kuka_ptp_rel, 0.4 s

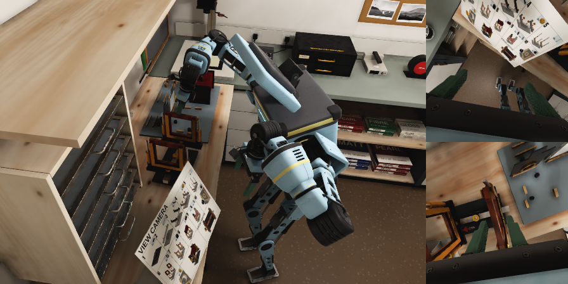R joints 142 46 -108 113 101 -89 93, 452 -233 282, 22 -12 -97, -49 -87 0, 36. L joints 143 69 -83 132 115 -104 67, 317 289 353, 26 0 -97, 0 -100 0, 110. Torso joints 480. Base. Camera 592 953 1175, -18 -71 -68, -98 22 3

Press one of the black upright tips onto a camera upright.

R: PTP_REL {A1 5.65, A2 7.08, A3 -6.06, A4 3.37, A5 0.01, A6 -7.00, A7 19.44}
L: PTP_REL {A1 0.18, A2 0.00, A3 0.15, A4 -0.09, A5 0.12, A6 -0.14, A7 -0.02}
SET_torso({t1 -0.9})
